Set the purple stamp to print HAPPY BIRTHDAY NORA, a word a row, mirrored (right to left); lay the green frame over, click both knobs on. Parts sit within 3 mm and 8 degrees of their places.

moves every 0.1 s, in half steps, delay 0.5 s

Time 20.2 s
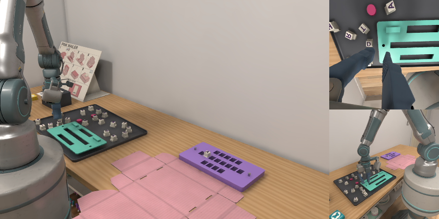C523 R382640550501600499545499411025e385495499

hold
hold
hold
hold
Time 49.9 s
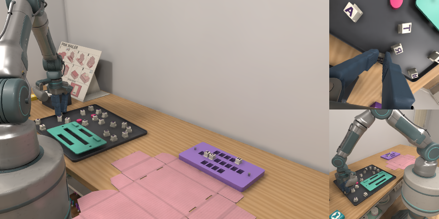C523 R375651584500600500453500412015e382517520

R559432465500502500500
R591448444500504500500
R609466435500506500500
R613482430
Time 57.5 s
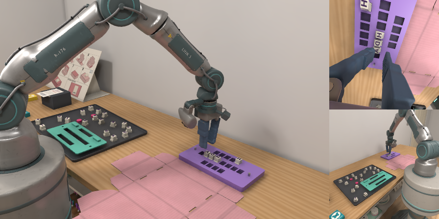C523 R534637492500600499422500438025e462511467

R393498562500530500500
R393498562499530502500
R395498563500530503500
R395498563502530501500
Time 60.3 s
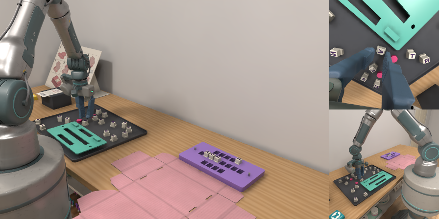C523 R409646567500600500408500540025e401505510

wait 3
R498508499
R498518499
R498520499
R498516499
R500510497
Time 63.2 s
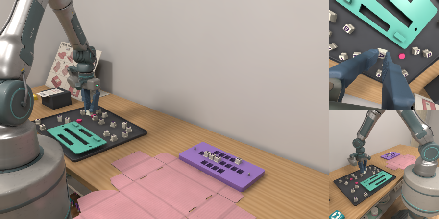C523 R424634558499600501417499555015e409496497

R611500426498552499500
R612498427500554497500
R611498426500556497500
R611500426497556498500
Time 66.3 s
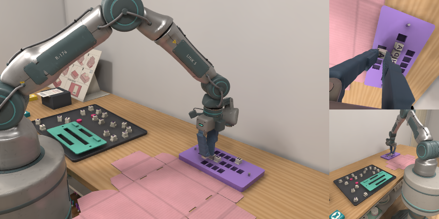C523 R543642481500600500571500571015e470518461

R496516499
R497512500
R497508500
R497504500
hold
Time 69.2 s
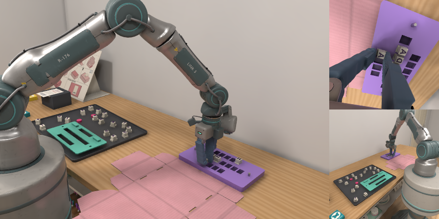C523 R542649481500600500571500571022e472522462

R426460543500494500500
R405472555500492500500
R393484562499488502500
R390490562499488502500
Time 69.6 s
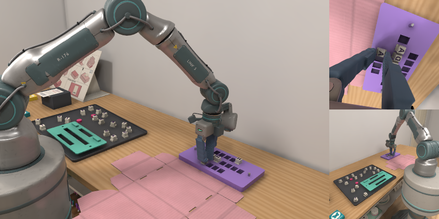C523 R542645482501600499571500571022e469518462

R392496563502486501500
R393496562502486501500
R393498562500486503500
R392498563500484503500
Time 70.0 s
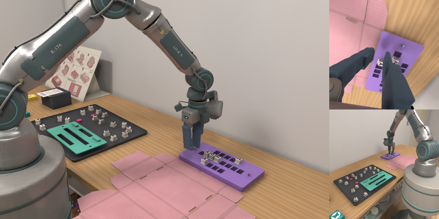C523 R525637492501600499567500574026e458507467

R392498563502484501500
R393498562502484501500
R393498562500484503500
R395498563500482503500
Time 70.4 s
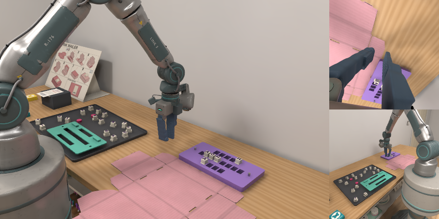C523 R502637505501600499559500581026e446500474

R393498562502482501500
R393498562502482501500
R393498562500482503500
R395498563500484503500
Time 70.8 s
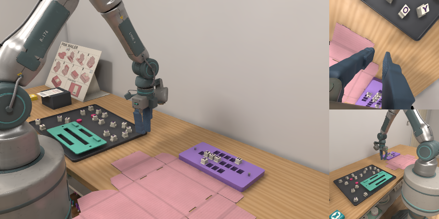C523 R479637519501600499549500587026e434496481

R395498563502484501500
R395498563502484501500
R395498563500484503500
R395498563500484503500
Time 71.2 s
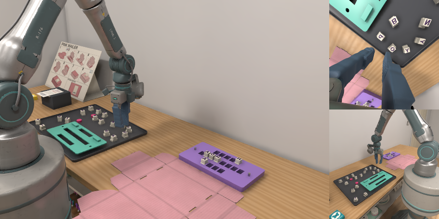C523 R456637533501600499537500593026e422495488

R395498563502486501500
R395500563503486502500
R395504563500488503500
R396506561500488503500
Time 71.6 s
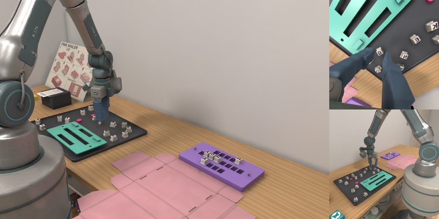C523 R433637546501600499525501597026e411495495

R403514559502490501500
R416522551502492501500
R441528535500494503500
R466530520
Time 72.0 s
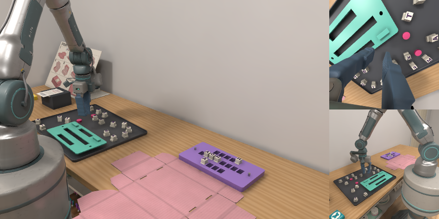C523 R410637560501600500515500599026e399499502

R487522508
R496512502
R500504500
R501502498
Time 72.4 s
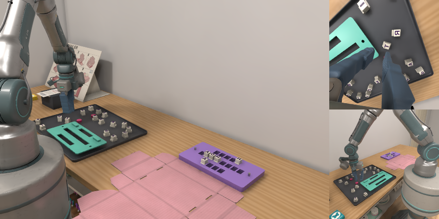C523 R391641571501600499508501600026e390505510

hold
R500498497
hold
hold
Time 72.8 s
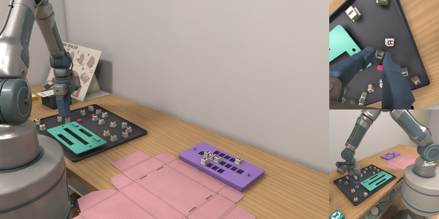C523 R388646573500600499507501600026e389508513

hold
hold
R501496496
R502496494
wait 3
R500508500
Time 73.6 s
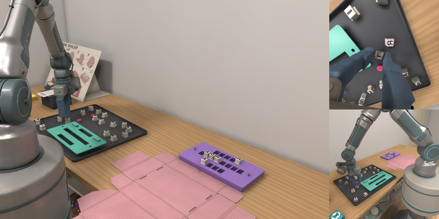C523 R388646573500600499507501600026e389508513

R498516499
R498518499503502500500
R500514497
R501510496500500500500
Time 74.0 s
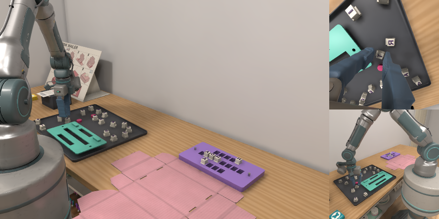C523 R388646573500600499507501600026e389508513

R501506498
R500502500
hold
R500498497500500500474
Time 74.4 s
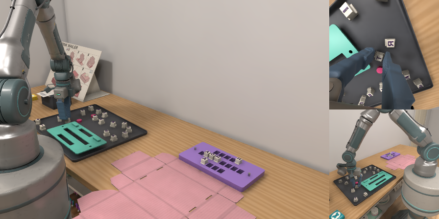C523 R388650573500600500508500600026e389510515

hold
hold
hold
hold
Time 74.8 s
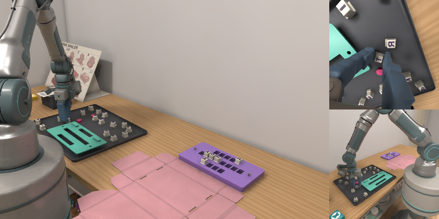C523 R388651573500600500508500600026e389511515

hold
hold
hold
R500482497
R500464497
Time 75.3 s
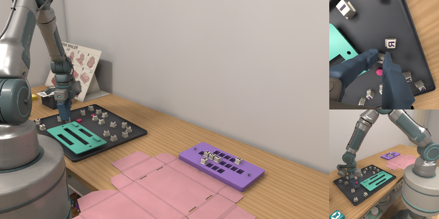C523 R388651573500600500508501600015e389511516

R509440491500496500500
R524428483500490500500
R556434466500480500500
R586450448500472500500
R603468438500468500500
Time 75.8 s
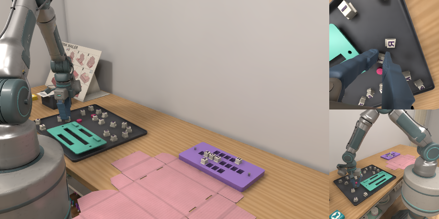C523 R388648573500600500508500600015e389509514

R608482434500464500500
R609492435498460499500
R609496435498458499500
R609498435500454500500
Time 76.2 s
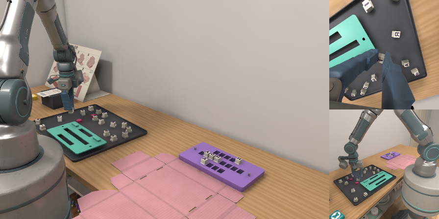C523 R400635567500600500494500600015e395499503

R609498435501452498500
R609498435500450497500
R609498435500448497500
R609498435498448499500
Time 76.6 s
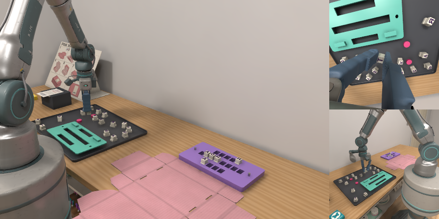C523 R423633553499600500466500594015e407494495

R609498435500448500500
R608498437501446498500
R608500437500444497500
R608500437500444497500
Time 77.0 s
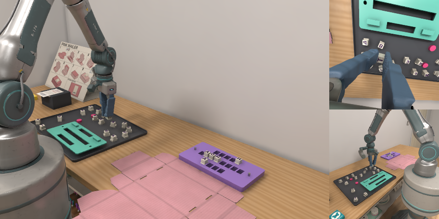C523 R447633540499600500434499575015e418493488

R611498436498446499500
R609498435498446499500
R611500436500446497500
R610500438500448497500
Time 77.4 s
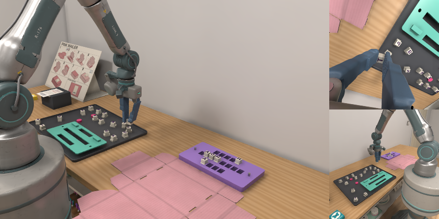C523 R470633526499600500410499543015e430494482

R610498438501448498500
R611500436500450500500
R611500436500452497500
R611500436500456497500
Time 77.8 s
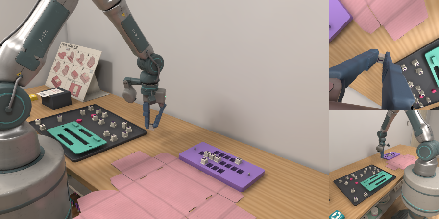C523 R494633513499600500400499504015e442498475

R608498437500458497500
R610502438500460497500
R609506439500464497500
R598516444500470497500
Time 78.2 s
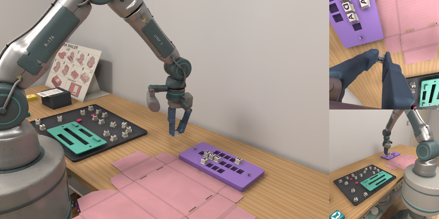C523 R518633499499600500406499467015e454504469

R585522452500476497500
R557528467500482497500
R533528481500488497500
R512522494
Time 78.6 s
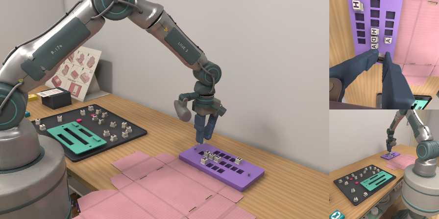C523 R542634485499600500419499441015e467514462

R501514498
hold
R499500502
hold
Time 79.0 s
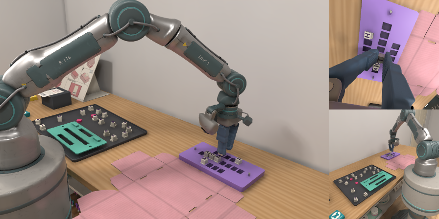C523 R555640477500600499429499430015e476525459

R497498500
hold
hold
hold
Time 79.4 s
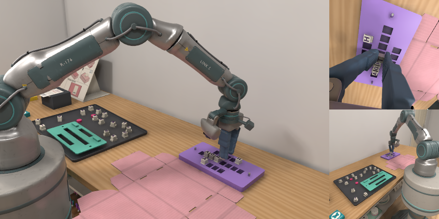C523 R556642477500600499429500430015e476527459

hold
hold
R495496504
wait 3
R497510500
R496522499
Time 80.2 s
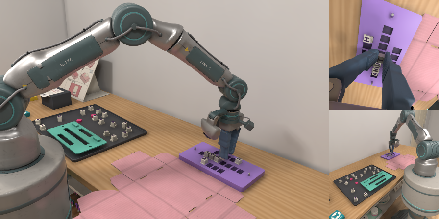C523 R556642477500600499429500430015e476527459

R496524499
R498516499
R498512499
R497510500
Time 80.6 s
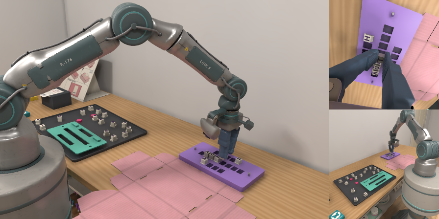C523 R556643478500600499429500430015e477527459

R497508500
R497506500
R497504500
hold
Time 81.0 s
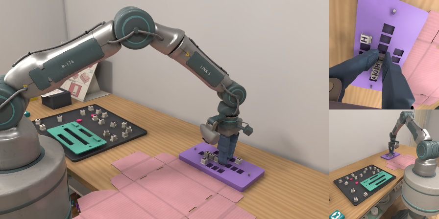C523 R556647477500600499429500430015e478530460

hold
R497500500500500500510
R497500500500500500506
hold
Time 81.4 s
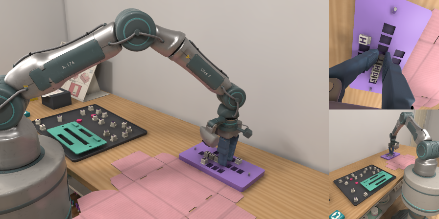C523 R556649477500600499429500430015e478530460

R497498500
hold
hold
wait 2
R496494499
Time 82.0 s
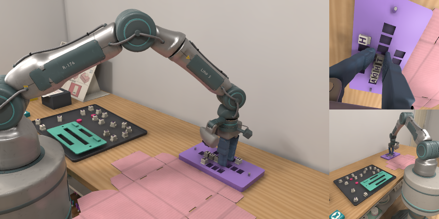C523 R556650477500600499429500430022e478531460

R497490498
R497480498
R493470503500500500504
R476456513500496500500
R453450525500494500500
R421458540500492500500
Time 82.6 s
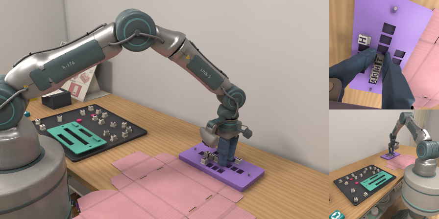C523 R555649477500600499429500430022e478530460

R396472554500488500500
R385482559500486500500
R384490560499484502500
R384494560499482502500
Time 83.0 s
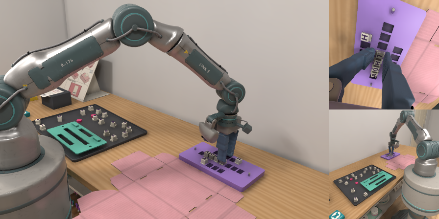C523 R552642479500600499430500429026e473523460

R384498560500482503500
R384498560502482501500
R384498560502480501500
R384496560500478503500
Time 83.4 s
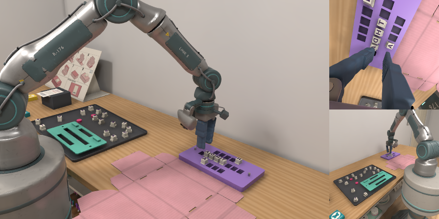C523 R531637490501600499437500423026e460509466

R384498560499478502500
R384498560500478500500
R384498560502478501500
R387498560500478503500
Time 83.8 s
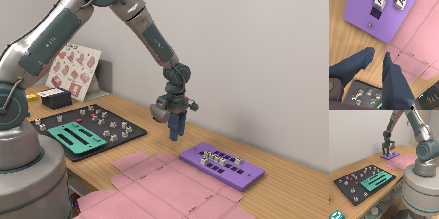C523 R506637503501600499448500415026e448501473

R387498560500476503500
R386498562500476503500
R384498560502476501500
R387498560502478501500
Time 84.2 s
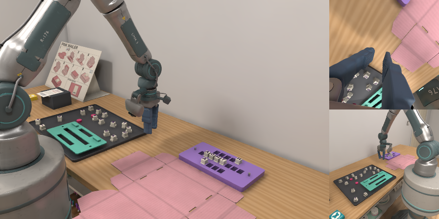C523 R481637517502600499463500407026e435496480

R387498560502478504500
R386498562502478504500
R386498562500478503500
R387498560500480503500
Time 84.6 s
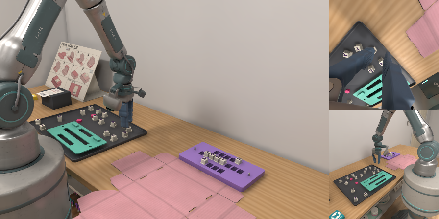C523 R457637530501600499479499402026e422494487

R387498560500480503500
R386498562502480501500
R386500562502482501500
R386502562500484503500
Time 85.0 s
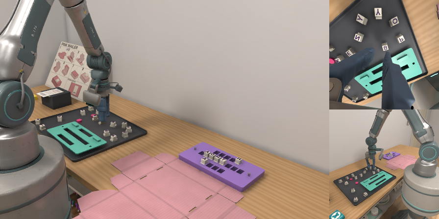C523 R432637543501600499496500400026e410494494

R389506561502486504500
R398514555502488504500
R411520547502490501500
R437528534502492501500
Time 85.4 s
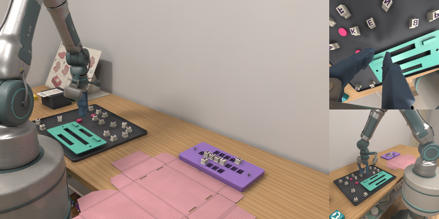C523 R407637556501600499511499401026e397497500

R465530519
R487522508500498503500
R496512502
hold
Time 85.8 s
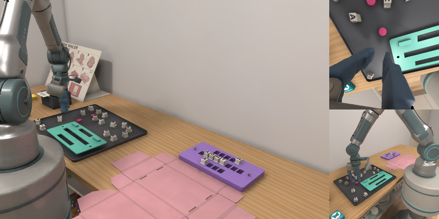C523 R384640568501600499520499402026e386503508

R500500497
hold
hold
hold
